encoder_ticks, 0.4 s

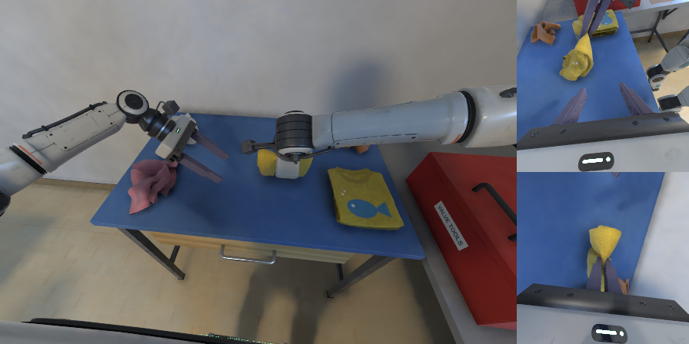R joints 97 16 -109 99 -125 71 5, 565 -26 907, 60 0 -80, 80 0 60, 7. L joints 62 47 -65 77 113 -72 -71, 531 159 889, 0 -71 -70, -100 0 0, 80. Torso joints 350. Base. Head 6 49. Camera 148 8 1316, 66 7 -75, 10 -99 0
3153,2225,808,3180,631,2859,2104,7,2759,2582,1312,2921,3339,1227,1237,80,350,0,0,2048,2114,2602

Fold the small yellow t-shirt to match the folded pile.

3120,2218,773,3257,531,2898,2214,5,2759,2583,1312,2921,3339,1227,1237,80,350,0,0,2048,2112,2602
